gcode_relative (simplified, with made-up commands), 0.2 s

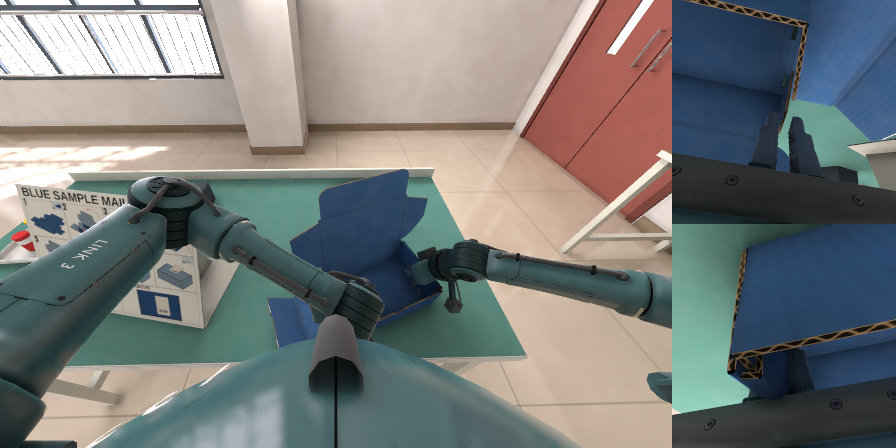R 453 -209 26, 45 19 -87, -39 92 0, 9. L 361 12 87, 56 19 -81, -35 94 -2, 12. Base. Head 0 46. Camera 109 0 565, 70 0 -72, 0 -100 0

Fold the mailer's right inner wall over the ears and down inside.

T1 G91 G1 X0.0 Y0.0 Z0.0 A0.0 B0.0 C0.0 S4.4
T2 G91 G1 X-14.9 Y-5.5 Z12.0 A-4.7 B12.5 C0.4 S12.3
